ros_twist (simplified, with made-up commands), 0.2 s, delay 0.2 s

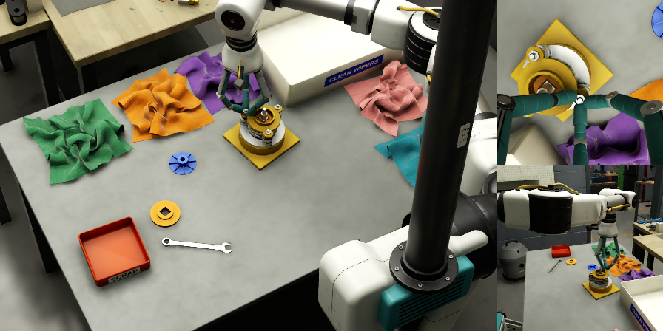R 673 -79 88, -6 -7 -100, 87 49 -9, 5, tips 0 -10 199, 2 9 198, -7 4 198. Base. Camera -283 482 1468, 49 -30 -82, -45 -89 6

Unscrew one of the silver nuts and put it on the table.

twist: {linear: {x: -0.001, y: 0.002, z: 0.029}, angular: {x: 0.00, y: 0.00, z: 0.00}}
gripper: {position: 0.009}
thumb: {thumb_x: 0.000, thumb_y: -0.009, thumb_z: 0.002}
index: {index_x: 0.007, index_y: 0.004, index_z: 0.002}
middle: {middle_x: -0.002, middle_y: 0.006, middle_z: 0.002}
cmd_vel: {linear: {x: 0.000, y: 0.000}, angular: {z: 0.00}}
